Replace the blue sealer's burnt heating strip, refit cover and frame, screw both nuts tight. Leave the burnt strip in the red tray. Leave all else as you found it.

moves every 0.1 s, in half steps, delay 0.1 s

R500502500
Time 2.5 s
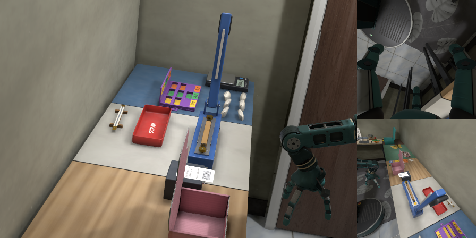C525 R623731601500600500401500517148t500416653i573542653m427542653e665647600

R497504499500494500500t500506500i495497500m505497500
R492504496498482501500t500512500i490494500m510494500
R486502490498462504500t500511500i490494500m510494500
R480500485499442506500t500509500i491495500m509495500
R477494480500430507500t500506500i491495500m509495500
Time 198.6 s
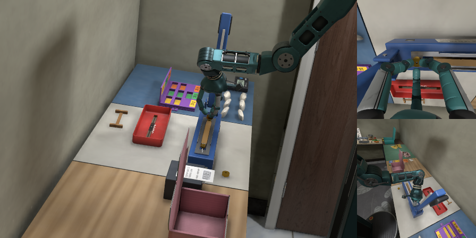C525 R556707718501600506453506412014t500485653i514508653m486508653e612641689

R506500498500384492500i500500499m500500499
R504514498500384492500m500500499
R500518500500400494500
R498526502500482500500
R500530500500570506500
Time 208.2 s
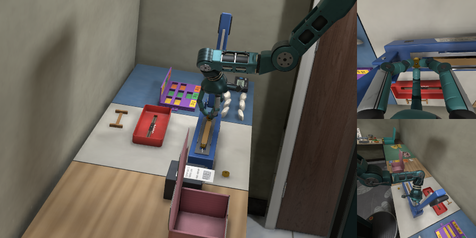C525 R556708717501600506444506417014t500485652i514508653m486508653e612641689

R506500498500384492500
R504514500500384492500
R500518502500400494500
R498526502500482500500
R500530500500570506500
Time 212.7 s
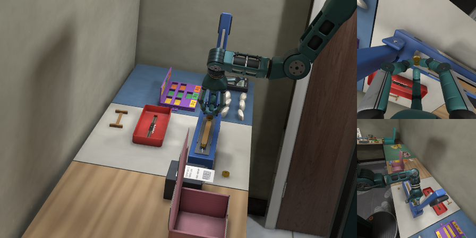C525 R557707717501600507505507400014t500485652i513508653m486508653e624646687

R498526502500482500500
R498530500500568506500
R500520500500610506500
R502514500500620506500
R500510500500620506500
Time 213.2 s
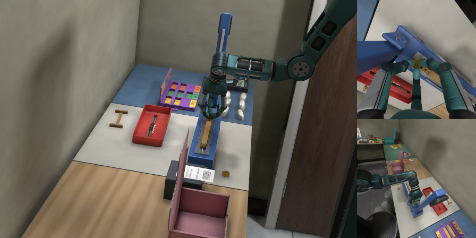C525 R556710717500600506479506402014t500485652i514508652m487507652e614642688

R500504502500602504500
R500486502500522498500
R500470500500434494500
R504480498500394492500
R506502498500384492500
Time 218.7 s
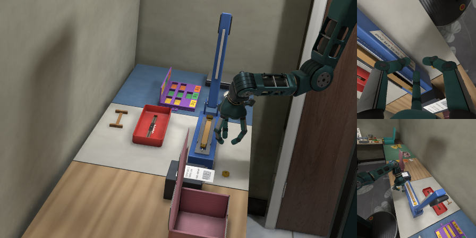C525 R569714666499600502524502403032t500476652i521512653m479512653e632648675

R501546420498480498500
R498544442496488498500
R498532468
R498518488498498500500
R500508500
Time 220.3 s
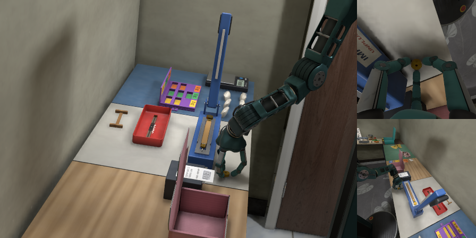C525 R569732649500600500537500407032t500476652i521512653m479512653e624644666

hold
hold
Rt500506500i495497500m505497500
Rt500511500i490494500m509495500
Rt500503499i496497498m505497498
Rt500505497i492495496m508495496
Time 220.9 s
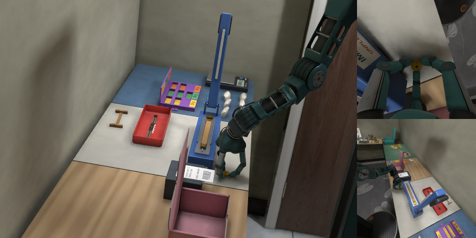C525 R569732649500600500537500407022t500481653i517510653m483510653e624644666

Rt500507496i490494494m510494494
Ri491495496m508495496
R500496500
R500490500
R500474500t500506497
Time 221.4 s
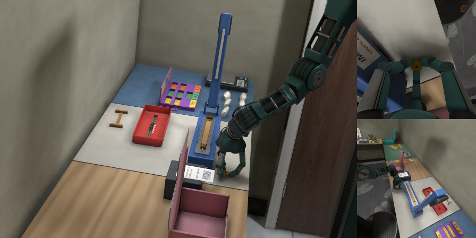C525 R569732649500600500537500407020t500481652i517510652m484509652e625644666

R498452500502498502500
R490432502502494502500
R476416500502486500500
R454412502500478498500
R428418505500472498500
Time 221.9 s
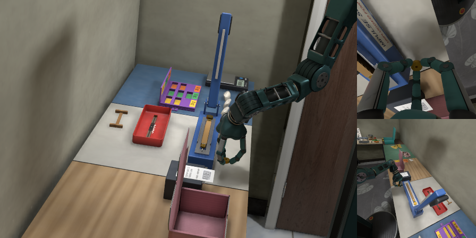C525 R565714649499600501544501410020t500481652i517510652m484509652e627645669

R418436509500474498500
R422458509500480500500
R446482508500488500500
R474498504
R492504502i491494496
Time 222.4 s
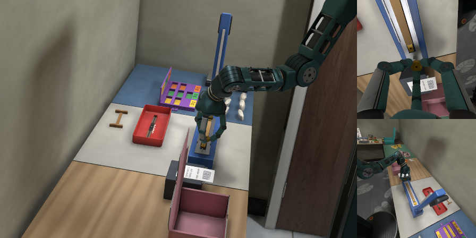C525 R547702652501600500560500420020t500481652i517510652m484509652e616641667

R498502500500500502500
hold
hold
hold
Ri492494495
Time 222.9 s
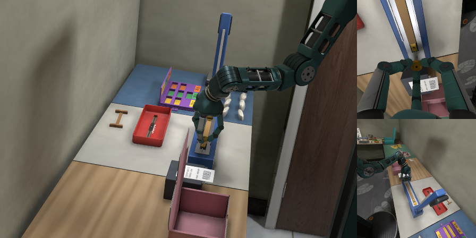C525 R546703652500600500560500420020t500481652i516509652m484509652e616641667

Ri492494495
R502500500i492494495
Ri492494496
Ri492494496
R500502500i492494496
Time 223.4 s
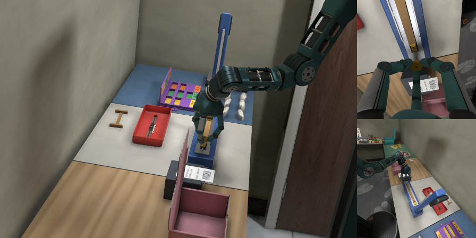C525 R547703652500600500560500420020t500481652i516509652m484509652e616641667

R500510502i492493496
R502520502i492493496
R502526502i492493496
R502526500i492493496
R500520500i492493496
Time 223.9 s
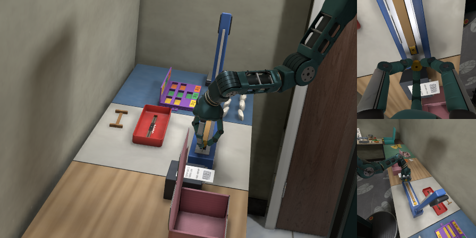C525 R547708652500600500560500420020t500481652i516509652m484509652e616641667

R500516500i492493496m507495496
R500516500i492493496m507495496
R500514500i492493496m507495496
R500508500i492493496m507495497
Ri492493496m507495497
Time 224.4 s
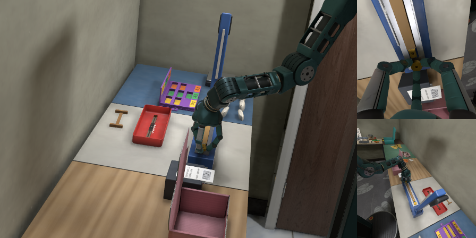C525 R547712652500600500560500420020t500481652i516509652m484509652e615641666

Ri493493496m508494497
Ri492493496m508494496
Rt500505498i494495497m506496497
Rt500502499i498498499m502499499
R500496500t500499500i501500500m499500500
Rt500499500i501501500m499501500
R500494500t500498500i502501500m498501500
R500482500t500498500i502501500m498501500
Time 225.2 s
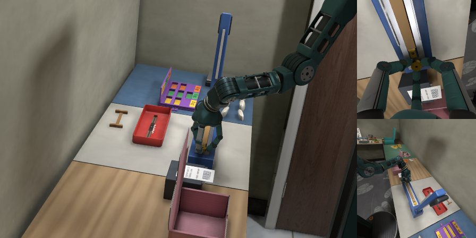C525 R547712652500600500560500420024t500480652i518510652m482510653e615641666

R502474500t500498500
R500484500t500498500i502501500m498501500
R500496500m498501500
Rt500499500
hold
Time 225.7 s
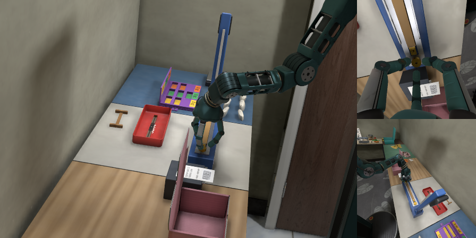C525 R547708652500600500560500420030t500477652i520512652m480512653e616641667

R500500500500496500500t500502501i498499500m503498500
R500500500500476500500t500504501i496498500m504497500
R500500500500454500500
R502500500500442500500t500505500i496498500m505497500
R502500500500440500500t500505500i496498500
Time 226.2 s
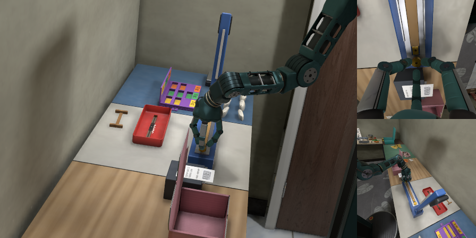C525 R547708652500600500581500441021t500481653i517510652m484509653e620643669

R500502502498442500500t500511495i488493494m513493493
R500502502498442500500t500502500i499499500m501499500
R500502500500442502500i500500501
R500502500500452502500t500496502i504502503
R502514500500508500500
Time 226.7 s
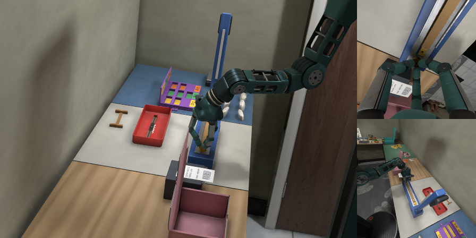C525 R547709652500600500599500489013t500485652i513507652m487507652e626646674

R500524500500566500500
R500520500500598498500
R500516500500614498500t500499501
R500514500502620498500
R500514500502620496500
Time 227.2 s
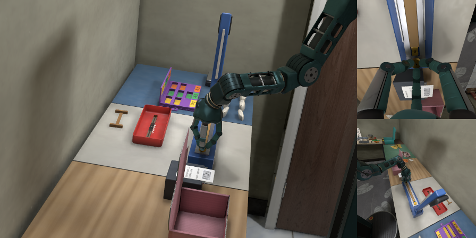C525 R547710652499600499556500417013t500485652i513508652m487508652e615641666

R500512500500620496500t500498501
R500508502500620498500
R500496502502564498500
R500480502502478498500t500498502m499501501
R502470500500422500500t500500501
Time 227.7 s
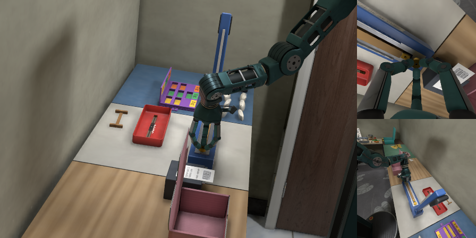C525 R546708652500600500498500400015t500484653i514508653m486508653e604634662

R506482502500398500500t500501500
R504500502500386500500
R502508502500382500500
R498512500500384502500
R498512500500390502500
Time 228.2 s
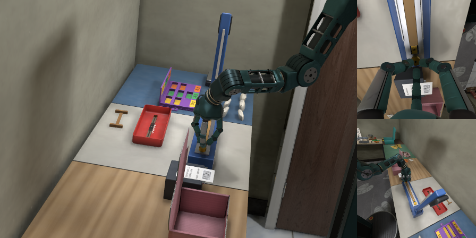C525 R547707652501600500586499448015t500484653i514508653m486508653e621644670

R500510502500400502500
R500516502500466502500
R502524500500546500500
R500522498500592500500
R500516500500610498500
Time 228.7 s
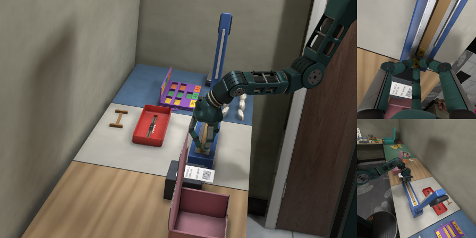C525 R547710652499600499588500453014t500485653i514508652m487508652e622644671

R500514500500618498500
R500514500502622496500
R500512500502622496500
R500508502502620498500
R502498502502580498500
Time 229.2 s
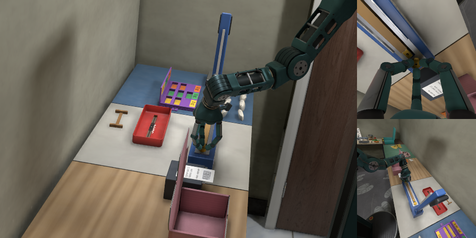C525 R547710652499600499498499400014t500485652i514508653m487507652e604633661

R502484502502498496500
R500470502500436498500i499499500
R504476502500404500500
R506496502500390500500
R504508500502384500500
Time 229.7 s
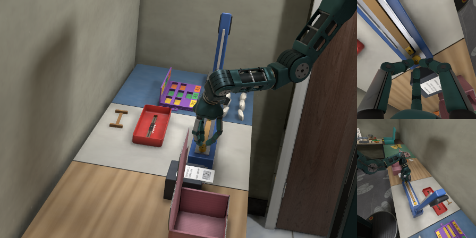C525 R547706652500600499549499413014t500484653i513508653m486508653e614640666

R500512500500382502500
R498512502500386502500
R498510502500394502500
R500506502500422502500
R500504502500462502500
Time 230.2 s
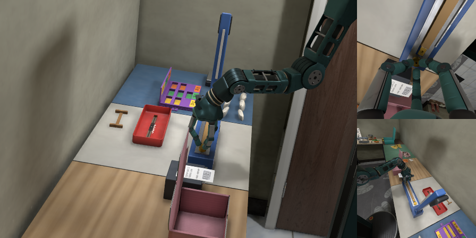C525 R547708652500600500600500492014t500484653i513507653m486508653e626646674

R500502500i501500500
hold
hold
hold
hold
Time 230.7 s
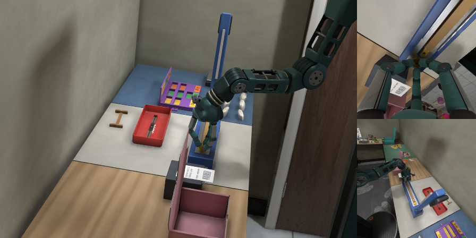C525 R547709652500600500600500497015t500484653i514508653m486508653e626646675

R502500502
hold
hold
hold
R502514498500542498500
R502526498500582498500
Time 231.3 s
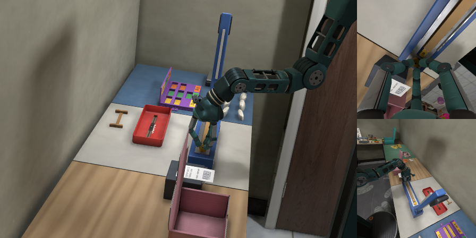C525 R547709652500600500600500492015t500484653i514508653m486508653e625646674

R500520498500602500500m501500500
R504516500500612498500
R502514500500618496500t500498501m501499499
R502514500500620496500t500497501
R502512500500618496500i499499500
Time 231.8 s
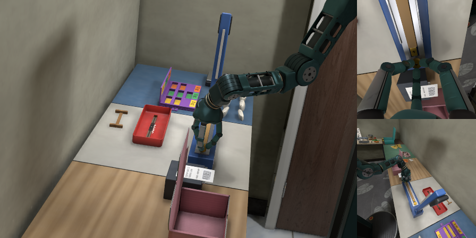C525 R547710652499600499546500411014t500486651i514508653m486508653e611638664

R502508500500618496500t500497502
R502496502500564498500t500498501i497498499m502499499
R502480500500478498500t500503499i493496496m507496496
R502470500500420498500t500506497i492495495m508495496
R504482500500396500500t500500501i502501501m498501501
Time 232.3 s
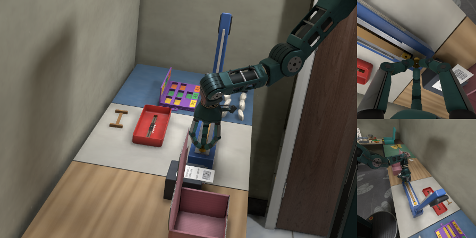C525 R547707652500600500506500400008t500486651i510506650m490506650e608636663

R504500500500386500500t500497502
R502510502500382500500
R500512502500384502500
R498512500500390502500
R500510500500400502500
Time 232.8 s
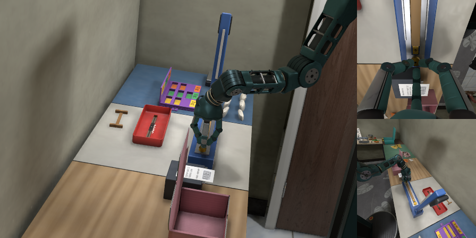C525 R547708652501600500590500457013t500485653i513508652m487508652e624645672

R500516500498466502500
R502524502498546500500
R500522500500592498500
R502518500500610498500
R502514500500618496500t500498501m500500501
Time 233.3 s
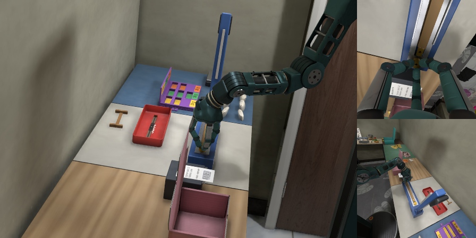C525 R547710652499600499583500444013t500486652i514508652m487508652e619643669

R502514500500620496500
R502512500502620496500t500497501
R502510500502620496500
R502500502502580498500t500497502
R502484502502496498500
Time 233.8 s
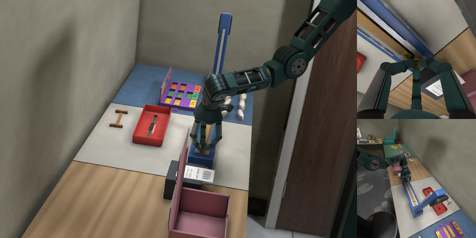C525 R547710652499600499490499400014t500485652i514508652m487508652e602632661

R502470502500432498500
R504478502500402500500t500501500
R506496502500388500500t500502499
R504508502502382500500
R500512500500382502500
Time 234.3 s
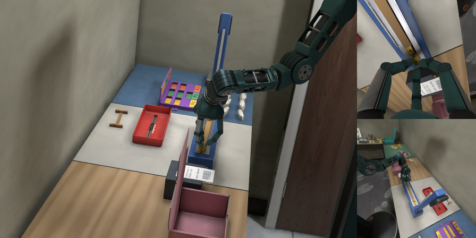C525 R548706652501600499560499420015t500484653i514508652m486508653e618642668

R498514500500388502500
R498512502500396502500
R500514502500450502500
R502522502500532500500
R502524498500586498500
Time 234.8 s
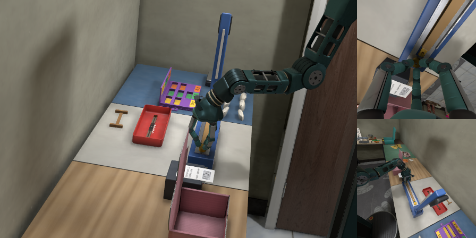C525 R547710652500600500598500481014t500485653i514508652m487508652e624645673

R500518500500608498500
R500514500500618498500
R500514500500620496500
R500514500502620496500
R500510502502622496500m499501501
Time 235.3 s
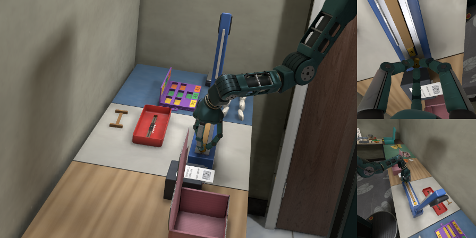C525 R547710652499600499535499406014t500485652i514508653m487507652e609637663

R502502504502596498500
R502488502502514498500
R502472502500440498500t500499501
R504474502500404498500
R506492502502390500500
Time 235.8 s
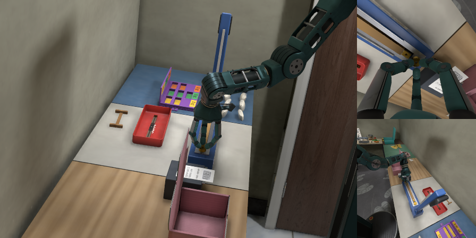C525 R547706652500600499517499402015t500484653i514508653m486508653e610638664

R504508502502384500500
R500512500500382500500
R498512500500386500500
R500512502500394502500
R500508502498418502500
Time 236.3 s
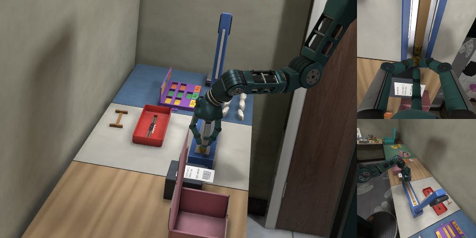C525 R547708652501600501595499469015t500484653i514508653m486508653e625645673

R500502502498458502500
hold
hold
hold
hold
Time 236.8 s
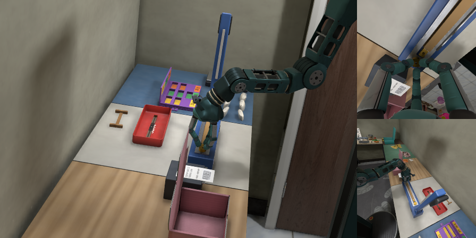C525 R547709652500600500600500496015t500484653i514508653m486508653e627646675

R502514500500540498500
R502526500500582498500
R500520498500602500500
R502514500502612498500t500499500
R502514500502618496500m501500500
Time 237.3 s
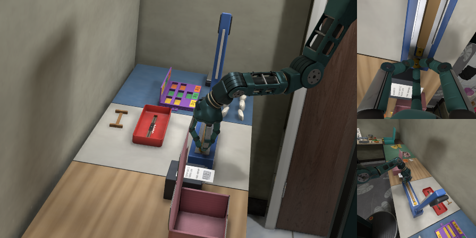C525 R547710652499600499580500441014t500485652i514508652m486508653e619642668

R500514500500620496500
R502510500500620496500t500499501
R502508500500618498500
R502496502500564498500t500499501i499499500
R502480500500478496500
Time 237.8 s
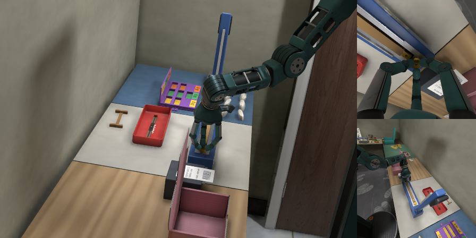C525 R547710652499600500487500401015t500485652i514508653m486508653e602632661

R502470500500420498500t500499501
R504482500500396500500
R504500502500386500500t500501500
R502510502500384502500t500501499
R500512500500384502500
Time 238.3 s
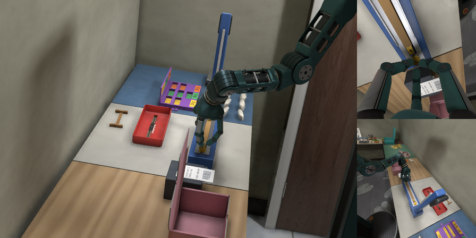C525 R547706652501600500564499423014t500484653i513508652m487508653e619643668

R498512500500390500500
R498510500500400502500
R500516500500466502500
R502524502500546500500
R500522500500592500500
